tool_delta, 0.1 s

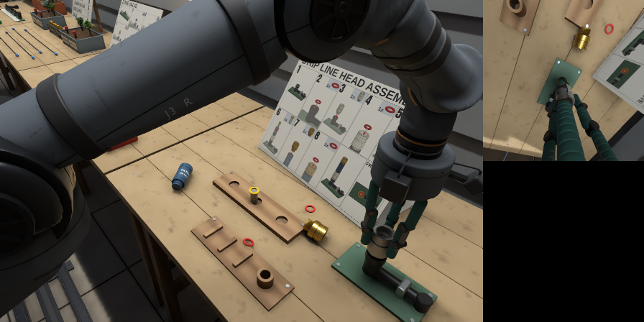R 244 455 382, -1 100 0, -34 -1 94, 37. Base. Camera 557, -1 59 81, 100 2 0

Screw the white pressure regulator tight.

R500500499500500500515 B500500500
